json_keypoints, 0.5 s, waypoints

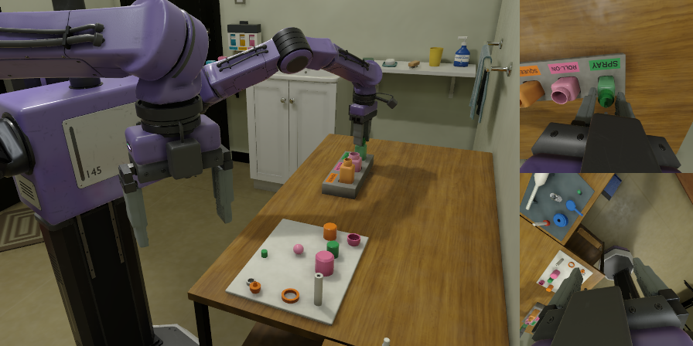R 556 -150 329, 0 0 -100, -36 -93 0, 94. L 301 759 103, 0 0 -100, -2 100 0, 37. Base. Camera 921 -404 595, -62 66 -43, 74 67 -3
{"right": {"points": [556.4, -149.3, 449.3, 576.2, -96.3, 329.1, 535.6, -202.8, 329.5]}, "left": {"points": [301.5, 759.2, 222.9, 300.8, 787.3, 102.9, 302.1, 730.4, 103.0]}, "base": [0.0, 0.0, 0.000]}

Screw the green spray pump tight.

{"right": {"points": [556.5, -149.5, 449.2, 576.2, -96.4, 329.0, 535.7, -202.9, 329.4]}, "left": {"points": [302.0, 759.5, 222.6, 309.2, 781.5, 102.5, 294.4, 736.7, 102.7]}, "base": [-0.1, 0.0, 0.000]}
